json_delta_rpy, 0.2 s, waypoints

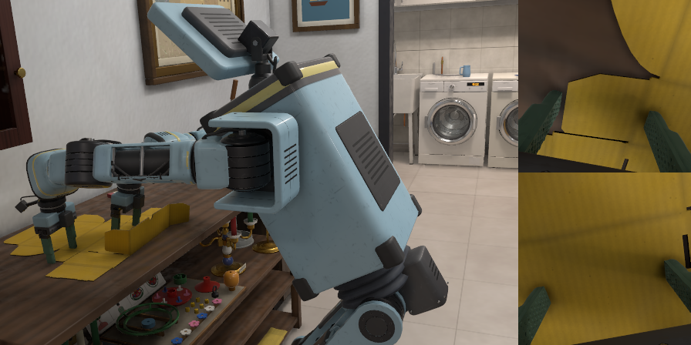R 592 -30 816, 19 2 -98, 13 -99 0, 110. L 662 156 815, 0 -6 -100, 8 -99 6, 80. Base. Camera -366 1176 1344, 39 -89 -25, -92 -39 -5

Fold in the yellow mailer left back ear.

{"right": {"position": {"x": -1.9, "y": -0.8, "z": -13.0}, "rotation": {"roll": -0.2, "pitch": 0.7, "yaw": 0.3}}, "left": {"position": {"x": 0.7, "y": -5.0, "z": -2.0}, "rotation": {"roll": -0.1, "pitch": 0.0, "yaw": 0.0}}, "base": {"forward": 0.1, "left": -0.1, "turn_left": 0.0}}
